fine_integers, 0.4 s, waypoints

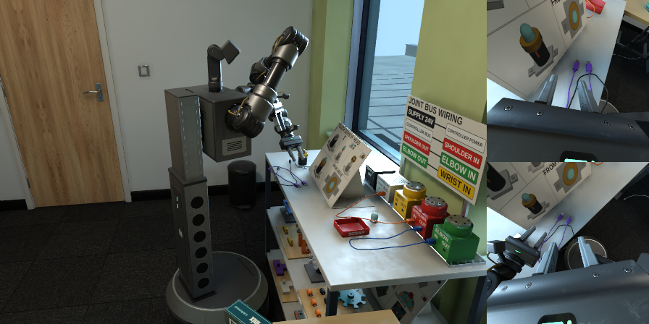R 327 -113 1077, 15 -39 -91, -80 -58 12, 40. L 443 -103 896, -7 -79 -61, -100 9 0, 40. Base. Camera -636 -1523 1601, 44 82 -38, 88 -48 -2
32694,-11343,107681,25225,-12488,4548,3972,44276,-10262,89585,15873,-17309,7811,3972,0,0,0

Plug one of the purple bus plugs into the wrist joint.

33443,-13858,107841,22425,-15541,5894,3972,42529,-13799,86544,14380,-18312,7035,3972,-4,0,7
